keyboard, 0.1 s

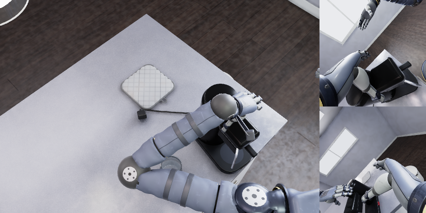R 556 954 643, -99 14 -8, -8 5 100, 96, tips 15 -12 123, 21 106 124, 4 106 125, -13 107 122, -28 104 102. L 272 1006 544, 0 99 10, -83 6 -56, 96, tips 15 26 115, 21 -119 116, 4 -120 117, -13 -120 113, -28 -117 93. Camera 1267, 0 86 51, 100 -1 0

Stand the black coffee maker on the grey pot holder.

L> f10
